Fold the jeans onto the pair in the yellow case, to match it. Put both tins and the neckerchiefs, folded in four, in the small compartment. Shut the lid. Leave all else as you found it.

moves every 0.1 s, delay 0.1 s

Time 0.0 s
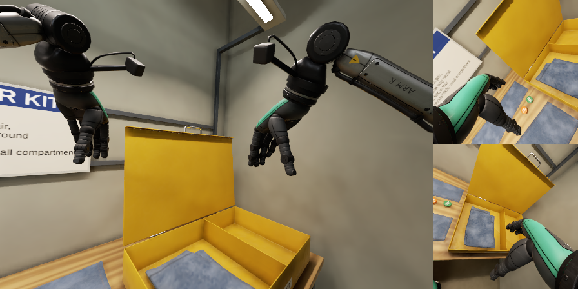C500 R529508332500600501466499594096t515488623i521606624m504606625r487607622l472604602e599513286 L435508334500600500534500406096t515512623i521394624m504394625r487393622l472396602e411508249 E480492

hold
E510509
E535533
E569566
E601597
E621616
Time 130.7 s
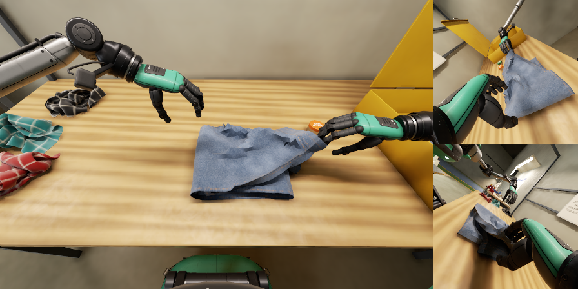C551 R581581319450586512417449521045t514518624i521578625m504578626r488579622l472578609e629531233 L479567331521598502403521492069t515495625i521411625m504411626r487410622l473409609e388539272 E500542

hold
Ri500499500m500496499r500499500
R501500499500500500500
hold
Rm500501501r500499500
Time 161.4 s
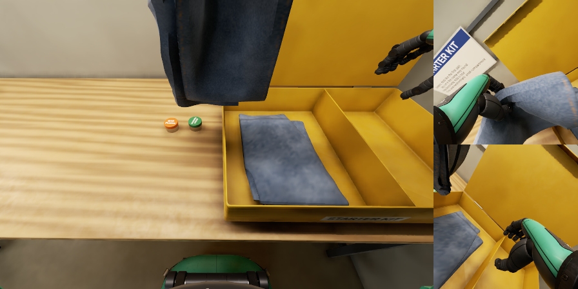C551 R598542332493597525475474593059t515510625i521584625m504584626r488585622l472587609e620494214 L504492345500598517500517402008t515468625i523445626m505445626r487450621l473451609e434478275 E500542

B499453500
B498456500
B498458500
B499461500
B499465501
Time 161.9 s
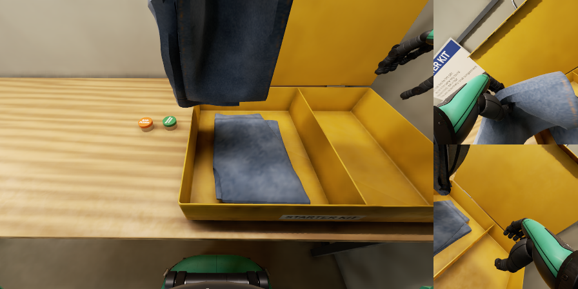C551 R598542332493596525475474593059t515510625i521584625m504584626r488585622l472587609e619494215 L504492345500598517500517402008t515468625i523445626m505445626r487450621l473451609e434478275 E500542

B499468500
B499471500
B499474500
B499478500
B500482500
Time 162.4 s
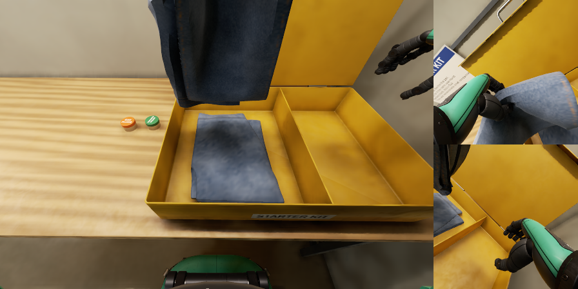C551 R598542332493596525475474593059t515510625i521584625m504584626r488585622l472587609e619494215 L504492345500598517500517402008t515468625i523445626m505445626r487450621l473451609e433478275 E500542

B500486500
B500490500
B500494500
hold
hold
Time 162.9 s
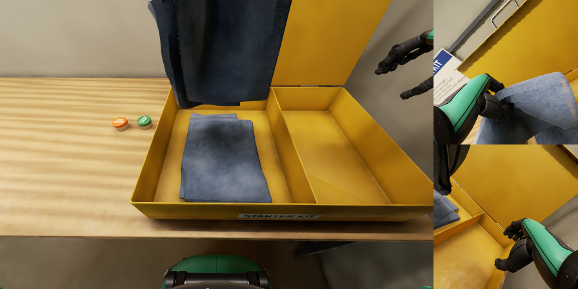C551 R598542332493596525475474593059t515510625i521584625m504584626r488585622l472587609e617494215 L504492345500598517500517402008t515468625i523445626m505445626r487450621l473451609e432478275 E500542

hold
hold
hold
hold
hold
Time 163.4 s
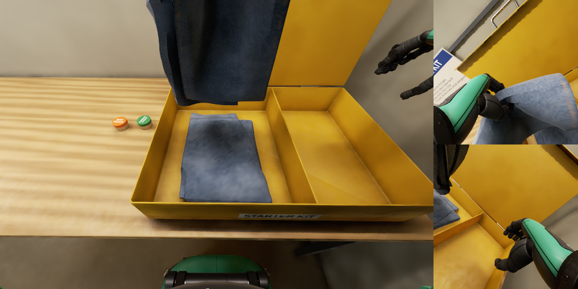C551 R598542332493596525475474593059t515510625i521584625m504584626r488585622l472587609e618494215 L504492345500598517500517402008t515468625i523445626m505445626r487450621l473451609e432478275 E500542

hold
hold
hold
hold
hold
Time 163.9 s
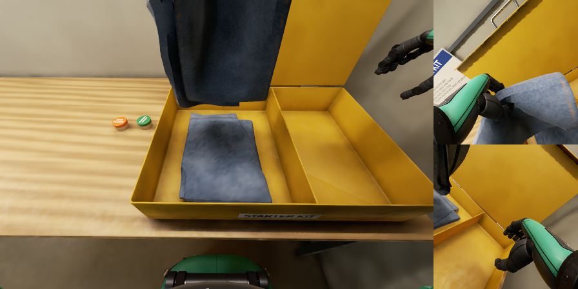C551 R598542332493596525475474593059t515510625i521584625m504584626r488585622l472587609e618494215 L504492345500598517500517402008t515468625i523445626m505445626r487450621l473451609e432478275 E500542

hold
hold
hold
hold
hold
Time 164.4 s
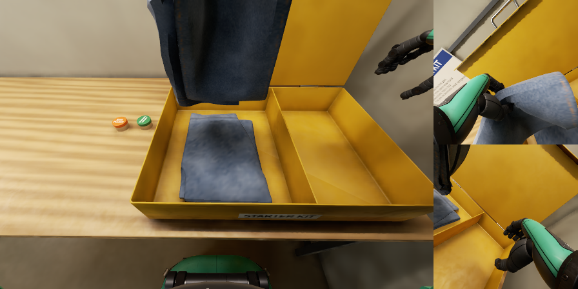C551 R598542332493596525475474593059t515510625i521584625m504584626r488585622l472587609e618494215 L504492345500598517500517402008t515468625i523445626m505445626r487450621l473451609e432478275 E500542

hold
hold
hold
hold
hold
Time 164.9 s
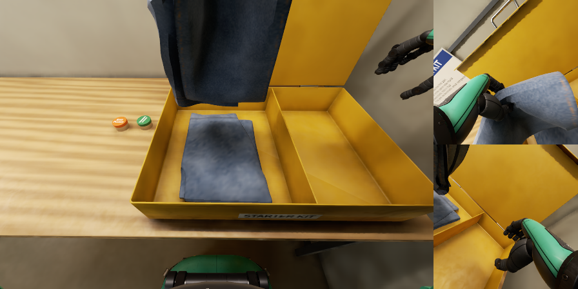C551 R598542332493596525475474593059t515510625i521584625m504584626r488585622l472587609e618494215 L504492345500598517500517402008t515468625i523445626m505445626r487450621l473451609e432478275 E500542

hold
hold
hold
hold
hold
